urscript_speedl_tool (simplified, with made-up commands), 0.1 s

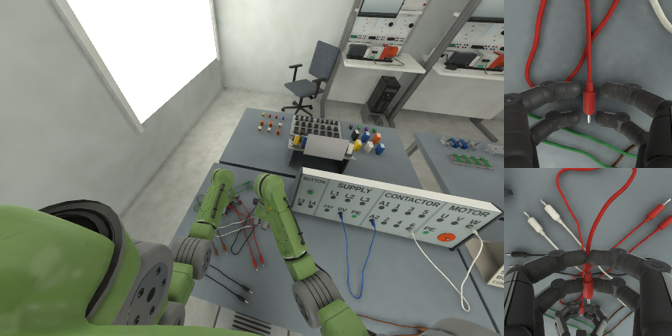R 54 694 291, 0 100 0, -45 0 -89, 0, tips 18 -7 129, 18 7 128, -18 11 131, -18 -12 131. L -122 808 407, 0 100 0, -57 0 -82, 20, tips 18 20 129, 18 -16 128, -18 -16 128, -18 16 128. Base. Head 14 50. Camera 1655, 0 77 64, 100 0 0

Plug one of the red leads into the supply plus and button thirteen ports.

right: speedl(in_tool([0.000, 0.000, 0.000, 0.00, 0.00, 0.00]), a=5)
right: rq_move(255)
right: set_thumb([0.000, 0.000, 0.000])
right: set_index([0.000, 0.000, 0.000])
right: set_middle([0.000, 0.000, 0.000])
right: set_ring([0.000, 0.000, 0.000])
left: speedl(in_tool([0.070, -0.003, 0.001, -0.01, 0.01, -0.04]), a=5)
left: rq_move(205)
left: set_thumb([0.000, 0.000, 0.000])
left: set_index([0.000, 0.000, 0.000])
left: set_middle([0.000, 0.000, 0.000])
left: set_ring([0.000, 0.000, 0.000])
set_base([0.000, 0.000, 0.00])
set_head([0.00, 0.00])
